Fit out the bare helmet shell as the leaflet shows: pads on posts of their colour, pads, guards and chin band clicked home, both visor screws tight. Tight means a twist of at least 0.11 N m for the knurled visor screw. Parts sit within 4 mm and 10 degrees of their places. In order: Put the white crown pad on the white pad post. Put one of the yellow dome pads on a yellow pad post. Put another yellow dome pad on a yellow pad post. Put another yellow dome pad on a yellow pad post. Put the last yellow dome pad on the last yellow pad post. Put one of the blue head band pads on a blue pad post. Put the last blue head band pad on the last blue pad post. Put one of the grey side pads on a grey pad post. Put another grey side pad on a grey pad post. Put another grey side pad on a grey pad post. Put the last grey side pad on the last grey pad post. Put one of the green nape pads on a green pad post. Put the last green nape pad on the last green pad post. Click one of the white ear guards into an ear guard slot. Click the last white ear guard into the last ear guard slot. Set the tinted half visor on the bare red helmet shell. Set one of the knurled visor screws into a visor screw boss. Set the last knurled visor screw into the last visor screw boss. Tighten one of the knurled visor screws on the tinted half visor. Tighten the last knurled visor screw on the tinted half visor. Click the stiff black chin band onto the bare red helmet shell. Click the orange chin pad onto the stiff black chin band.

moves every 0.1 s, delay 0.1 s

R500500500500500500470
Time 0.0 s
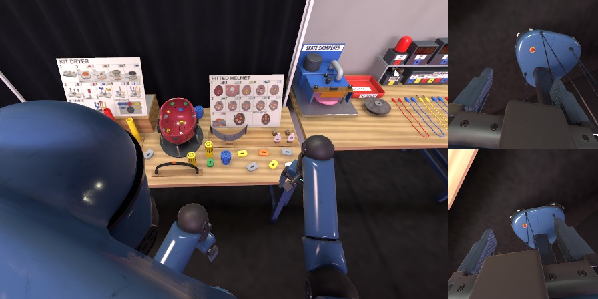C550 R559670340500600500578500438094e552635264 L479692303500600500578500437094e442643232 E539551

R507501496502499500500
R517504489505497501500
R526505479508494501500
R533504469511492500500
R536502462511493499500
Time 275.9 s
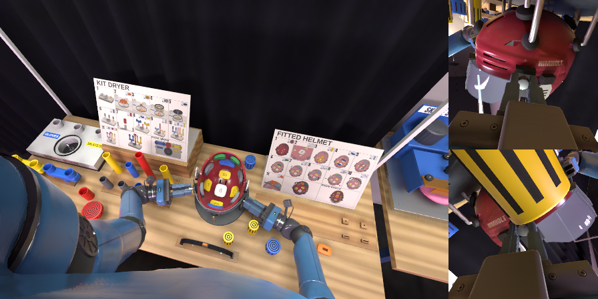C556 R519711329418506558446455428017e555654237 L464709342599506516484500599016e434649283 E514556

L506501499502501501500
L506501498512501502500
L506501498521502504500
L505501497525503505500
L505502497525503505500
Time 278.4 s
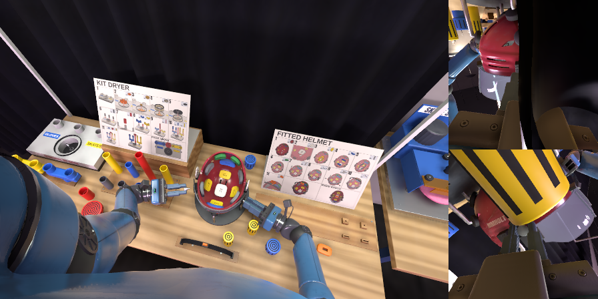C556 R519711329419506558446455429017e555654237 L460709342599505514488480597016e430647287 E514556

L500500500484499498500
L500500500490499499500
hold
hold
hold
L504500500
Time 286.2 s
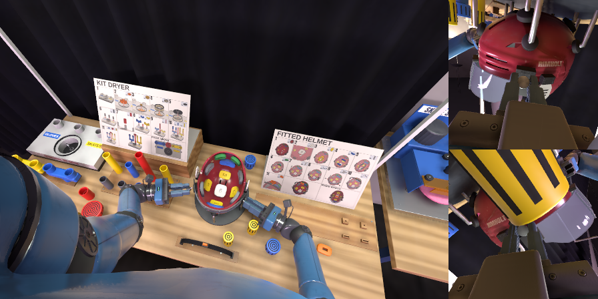C556 R519711329419506558446455428017e555654237 L463710342599507513487500599017e432648286 E514556

L503500500
L503500500
L503500500
L502500500
hold
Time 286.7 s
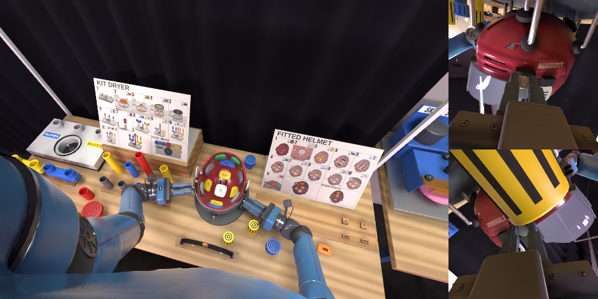C556 R519711329419506558446455429017e555654237 L465710342599507513487500599017e433648285 E514556

hold
hold
L500499500
hold
hold
L500500500500500500509
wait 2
L500499500
L500498500500500500509
L500497499
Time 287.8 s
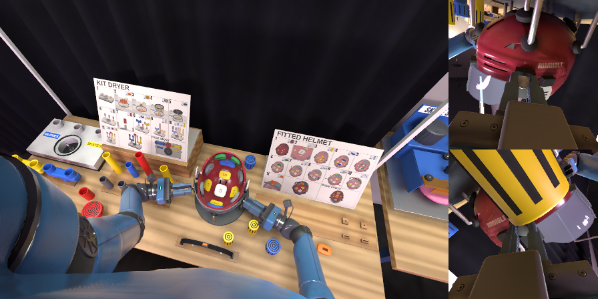C556 R519711329419506558446455428017e555654237 L464710343599507513487500599018e433648285 E514556

L499497499
L499497499
L500496500
L500496500500500500509
L500496500
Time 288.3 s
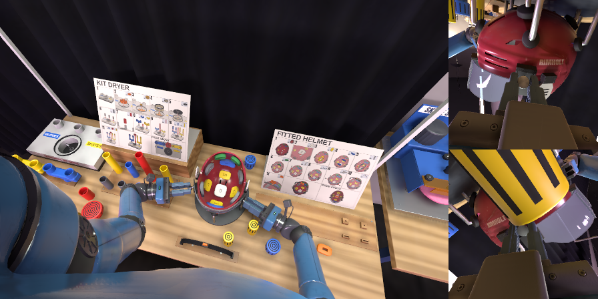C556 R519711329419506558446455429017e555654237 L464708342599507513487500599018e434649283 E514556

L500497500
L500498500
hold
hold
L500500500500500500490
L500501500
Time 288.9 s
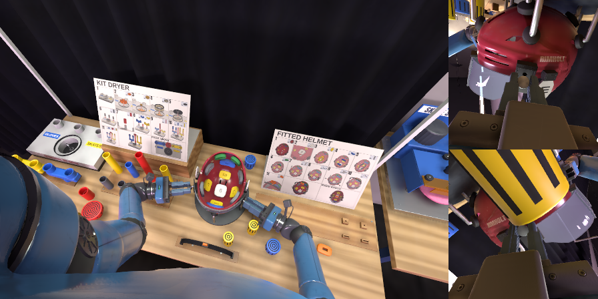C556 R519711329419506558446455428017e555654237 L464707342599507513487500599018e435650282 E514556

hold
hold
L500500500500500500491
L500500500500500500492
L500500500500500500492
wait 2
L498499499
L495499499
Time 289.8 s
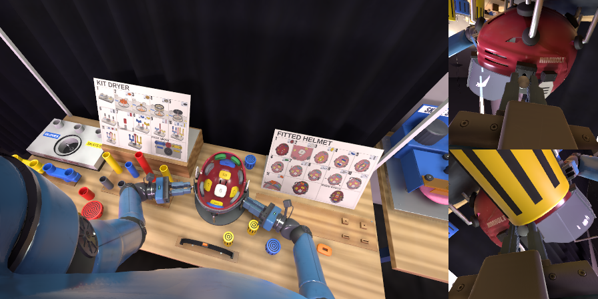C556 R519711329419506558446455428017e555654237 L464707342599507513487500599017e435650282 E514556

L493499499
L493499499
L493499499
L494499499
L496499499
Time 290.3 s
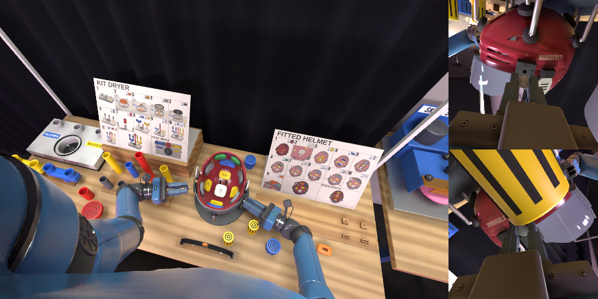C556 R519711329419506558446455428017e555654237 L461707342599507513487500599017e433649283 E514556

L499500500
hold
hold
L501505500
L502511500501500499500
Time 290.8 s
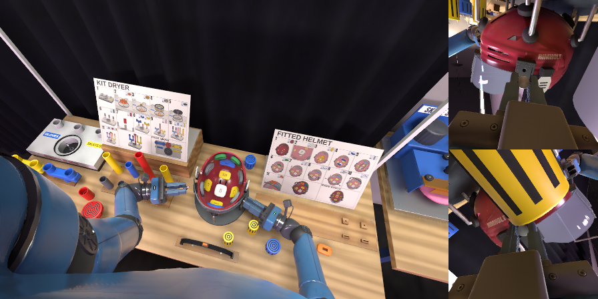C556 R519711329419506558446455428017e555654237 L460707342599507513487500599017e432649284 E514556

L502508501
hold
L500500499500500501500
L500500499
hold
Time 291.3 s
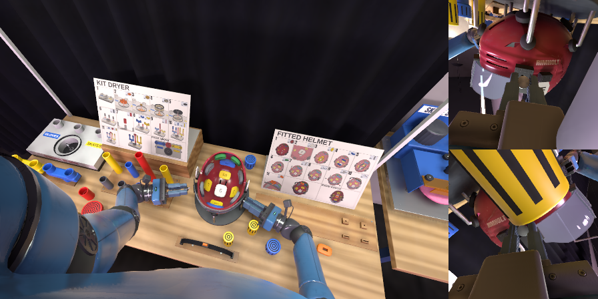C556 R519711329418506558446455428017e555654237 L460710342599507513487500599017e430647288 E514556

hold
L503499501
L506498500499500501500
L507498500
L506499500
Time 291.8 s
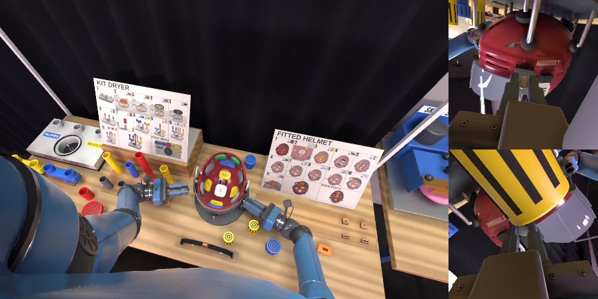C556 R519711329418506558446455428017e555654237 L461710342599508513487500599017e432648286 E514556

L504500501
L504500501
L504500501
L503500500
L502500500
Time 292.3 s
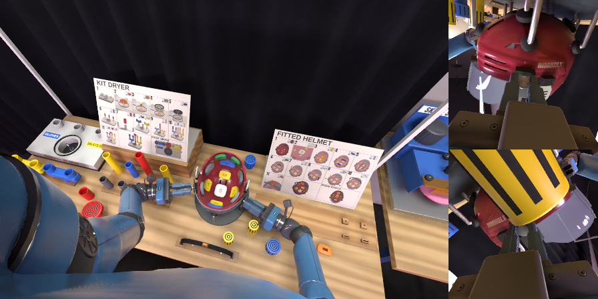C556 R519711329418506558446455428017e555654237 L464710343599508513487500599017e433648285 E514556

L502500500
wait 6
L500500500500500500509
hold
L500499500
hold
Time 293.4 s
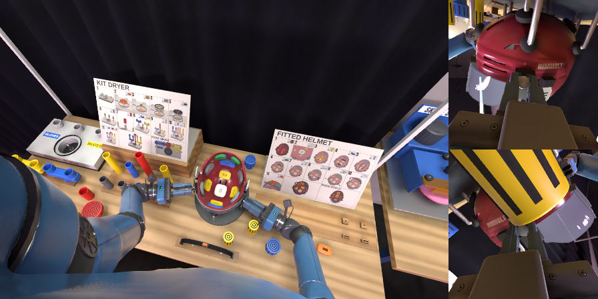C556 R519711329419506558446455428017e555654237 L465710343599508513487500599017e434648285 E514556

L500498500
L499497500500500500509
L499497499
L499497499
L500496500
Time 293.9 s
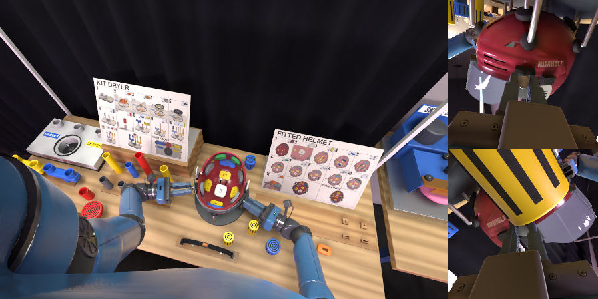C556 R519711329419506558446455428017e555654237 L464709343599508513487500599018e434649284 E514556

L500496500
L500496500
L500497500
L500498500
hold
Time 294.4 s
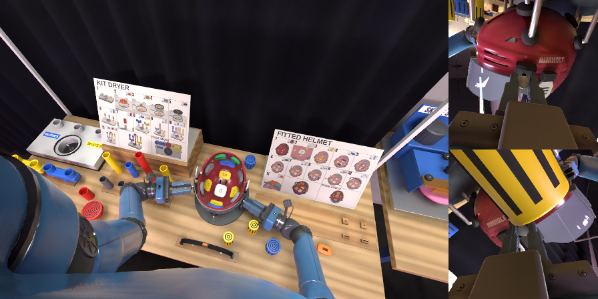C556 R519711329419506558446455428017e555654237 L464707343599508513487500599018e435650282 E514556

hold
L500500500500500500490
L500501500
hold
hold
hold
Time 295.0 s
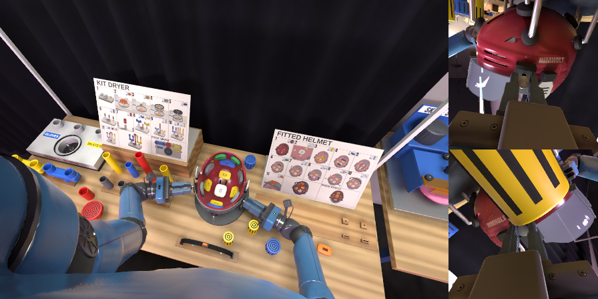C556 R519711329419506558446455428017e555654237 L464707343599508513487500599017e435650282 E514556

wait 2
L498499500
L495499499
L493499499
L493499499
L493499499
L493499499
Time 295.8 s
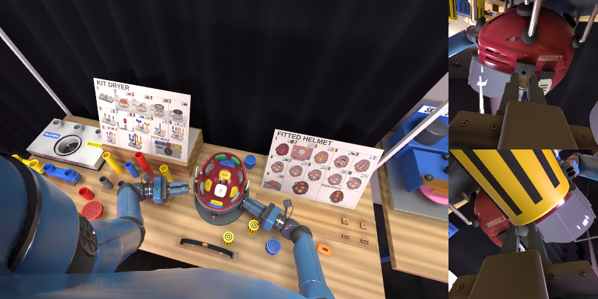C556 R519711329419506558446455428017e555654237 L462707342599508513487500599017e434649283 E514556

hold
hold
hold
hold
L501506500500500499500
L501511500501500499500
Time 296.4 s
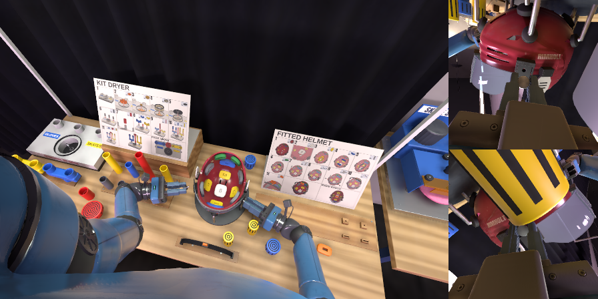C556 R519711329418506558446455428017e555654237 L460707342599508513487500599017e433649283 E514556

L500508500
hold
hold
hold
hold
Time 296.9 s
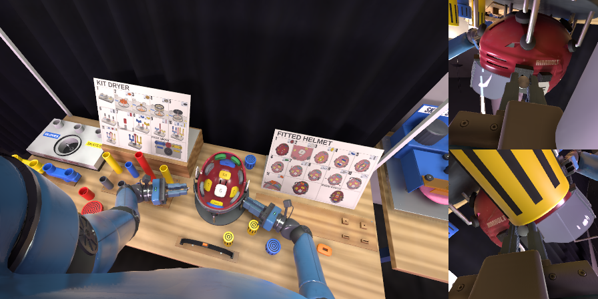C556 R519711329419506558446455428017e555654237 L460710342599507513487500599017e430647288 E514556

hold
L504499500
L507498500499500500500
L507499500
L506499500
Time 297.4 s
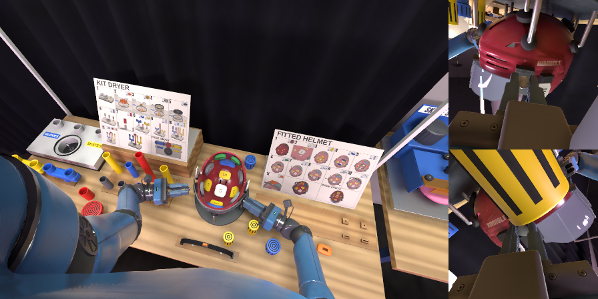C556 R519711329419506558446455428017e555654237 L462710342599507513487500599017e431648287 E514556

L505500500
L504500501
L504500501
L503500500
L503500500
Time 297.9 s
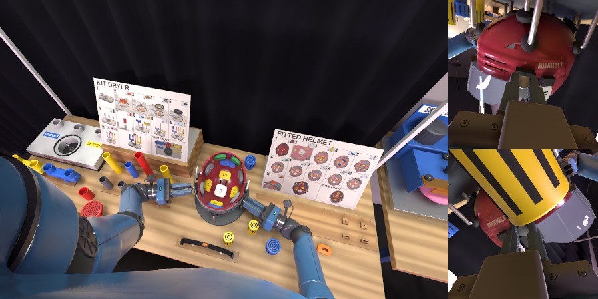C556 R519711329418506558446455428017e555654237 L464710342599507513487500599017e433648286 E514556

hold
hold
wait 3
L501499499
hold
hold
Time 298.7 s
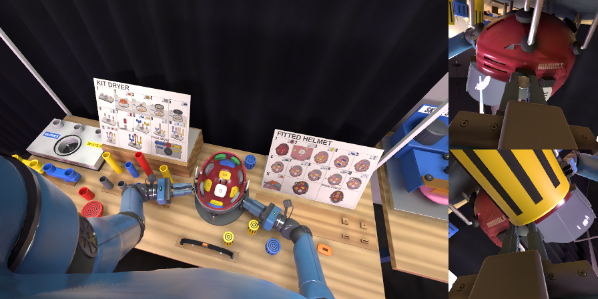C556 R519711329418506558446455428017e555654237 L465710342599507513487500599017e434648285 E514556

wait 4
L501499499500500500509
hold
hold
hold
L500498499
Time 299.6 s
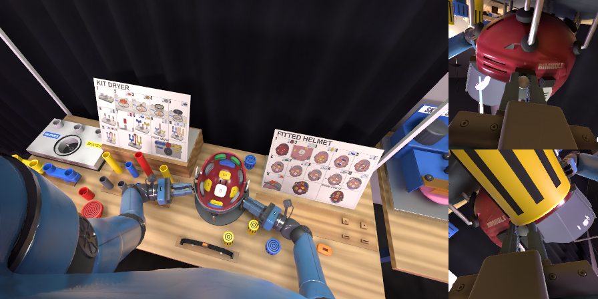C556 R519711329418506557447455428017e555654237 L465710342599507514486500599018e434649284 E514556

L499497499500500500509
L499496499
L499496499
L499496499
L500496500
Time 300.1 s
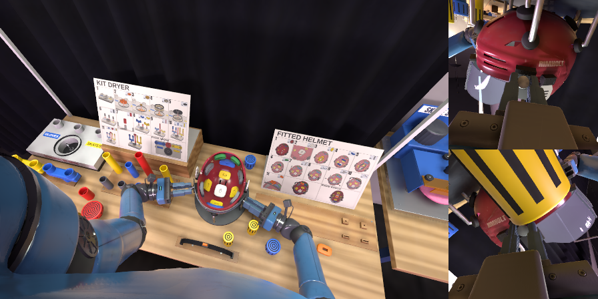C556 R519711329418506557447455428017e555654237 L465708342599508514486501599018e435649283 E514556

L500496500
R500500499500501500500 L500496500
hold
hold
hold
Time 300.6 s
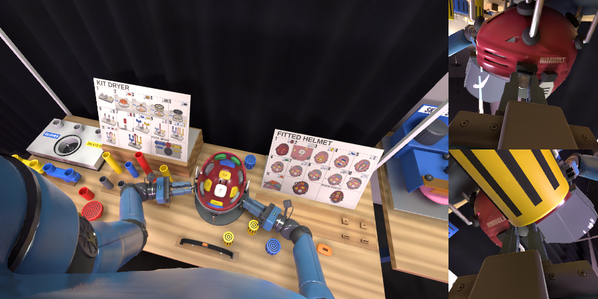C556 R519711329419505558446455429017e555654237 L465707342599508514486501599018e436650281 E514556

L500500499500500499490
L500501499
hold
hold
hold
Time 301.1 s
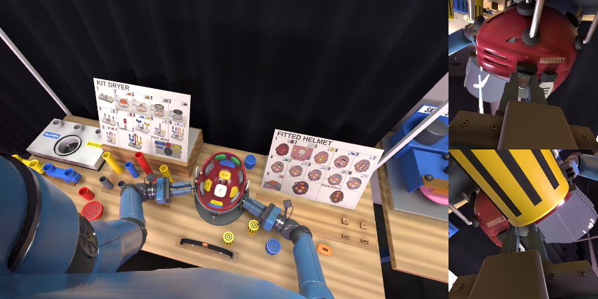C556 R519711329419505558446455429017e555654237 L465707342599507514486501599018e435650282 E514556

hold
hold
L498499499
L495499498
L493499499
L493499499
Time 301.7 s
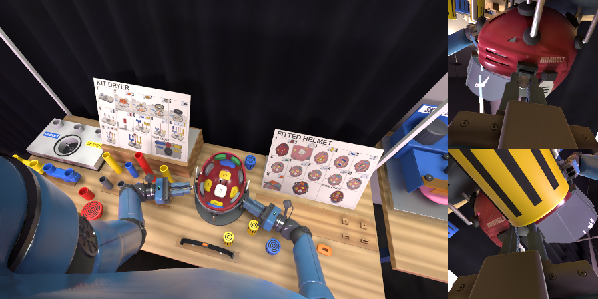C556 R519711329419505558446455429017e555654237 L463707342599507514486501599017e435650282 E514556

L493499499
R501500500 L494499499
hold
L499499500
hold
